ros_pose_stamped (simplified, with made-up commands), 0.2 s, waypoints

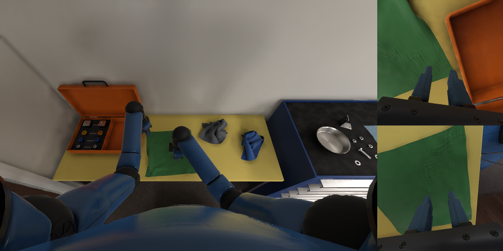R 417 63 97, 0 15 -99, -100 -2 0, 31. L 555 250 97, 1 0 -100, 51 86 0, 31. Base. Head 0 57. Camera 100 0 887, 54 0 -84, 0 -100 0
right_pose: {position: {x: 0.4170, y: 0.0630, z: 0.0969}, orientation: {x: -0.711, y: 0.699, z: 0.052, w: 0.052}}
right_gripper: {position: 0.0314}
left_pose: {position: {x: 0.5554, y: 0.2497, z: 0.0973}, orientation: {x: 0.266, y: 0.964, z: 0.001, w: 0.003}}
left_gripper: {position: 0.0310}
base: {forward: 0.0000, left: 0.0000, turn_left: 0.000}
head: {pan: 0.000, tilt: 1.001}

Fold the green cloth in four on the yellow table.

right_pose: {position: {x: 0.4428, y: 0.0269, z: 0.1024}, orientation: {x: -0.713, y: 0.698, z: 0.047, w: 0.047}}
right_gripper: {position: 0.0354}
left_pose: {position: {x: 0.5324, y: 0.2461, z: 0.1017}, orientation: {x: 0.384, y: 0.923, z: 0.000, w: 0.002}}
left_gripper: {position: 0.0350}
base: {forward: -0.0005, left: -0.0005, turn_left: 0.000}
